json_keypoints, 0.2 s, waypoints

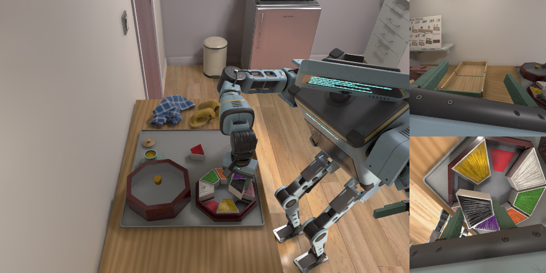R 525 -1 99, 0 0 -100, 65 -76 0, 56. L 430 453 388, 97 -25 -7, -26 -92 -30, 110. Base. Camera 954 577 970, -34 -66 -67, -89 45 0
{"right": {"points": [524.7, -1.1, 218.8, 500.5, 27.9, 98.8, 549.7, -29.4, 98.8]}, "left": {"points": [313.9, 482.6, 396.0, 413.2, 393.2, 368.2, 446.6, 512.7, 406.9]}, "base": [0.0, 0.0, 0.000]}

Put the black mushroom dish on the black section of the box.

{"right": {"points": [526.9, 14.6, 216.8, 509.1, 45.2, 96.8, 545.7, -15.3, 96.8]}, "left": {"points": [313.8, 482.6, 396.0, 413.1, 393.2, 368.2, 446.5, 512.7, 407.0]}, "base": [-0.2, 0.0, 0.000]}
